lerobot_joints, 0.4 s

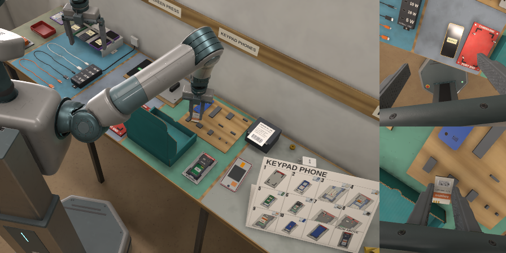R joints -33 132 -15 112 -60 31 13, 448 -548 79, 0 0 -100, -1 -100 0, 33. L joints 111 8 -85 93 112 -96 88, 516 -67 348, 0 0 -100, 0 -100 0, 128. Torso joints 705. Base. Camera -593 -632 1279, 63 7 -77, 16 -99 5
{"right_j1.pos": -33.4, "right_j2.pos": 132.3, "right_j3.pos": -14.9, "right_j4.pos": 112.0, "right_j5.pos": -60.0, "right_j6.pos": 31.3, "right_j7.pos": 13.4, "right_grip.pos": 26, "left_j1.pos": 111.3, "left_j2.pos": 8.0, "left_j3.pos": -84.9, "left_j4.pos": 93.5, "left_j5.pos": 111.6, "left_j6.pos": -96.4, "left_j7.pos": 87.6, "left_grip.pos": 100, "t1.pos": 705.3, "forward.pos": 0.0, "left.pos": 0.0, "turn_left.pos": 0.0}

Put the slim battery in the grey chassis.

{"right_j1.pos": -17.9, "right_j2.pos": 124.3, "right_j3.pos": -23.1, "right_j4.pos": 116.7, "right_j5.pos": -71.1, "right_j6.pos": 39.5, "right_j7.pos": -21.5, "right_grip.pos": 24, "left_j1.pos": 111.3, "left_j2.pos": 8.1, "left_j3.pos": -84.9, "left_j4.pos": 93.4, "left_j5.pos": 111.6, "left_j6.pos": -96.5, "left_j7.pos": 87.5, "left_grip.pos": 100, "t1.pos": 705.4, "forward.pos": 0.2, "left.pos": 0.0, "turn_left.pos": 0.0}
